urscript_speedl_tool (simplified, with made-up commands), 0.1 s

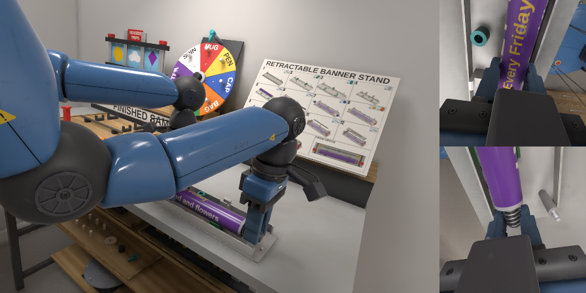R 115 301 413, 0 100 0, 57 0 82, 24. L -55 300 528, 0 100 0, -57 0 -83, 37. Base. Camera 1258, 5 32 95, 99 -15 0

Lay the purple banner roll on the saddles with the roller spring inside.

right: speedl(in_tool([0.006, 0.000, 0.001, 0.00, 0.00, 0.00]), a=5)
right: rq_move(223)
left: speedl(in_tool([0.000, 0.000, 0.000, 0.00, 0.00, 0.00]), a=5)
left: rq_move(184)
set_base([0.000, 0.000, 0.00])
